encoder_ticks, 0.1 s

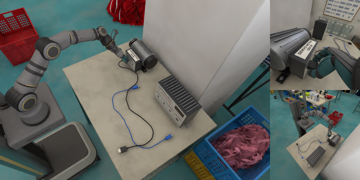R joints -23 51 -12 63 139 -62 -40, 656 35 58, 50 -4 -86, -8 -100 -1, 33, tips 9 18 104, 15 63 106, 4 63 106. Torso joints 494. Base. Camera 230 -638 925, 33 43 -84, 82 -57 3
1781,2624,1907,2769,3632,1347,1592,33,9,18,104,15,63,106,4,63,106,494,0,0,2048

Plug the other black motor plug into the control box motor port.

1781,2624,1907,2769,3632,1347,1592,45,12,10,104,17,68,105,4,67,105,494,0,0,2048
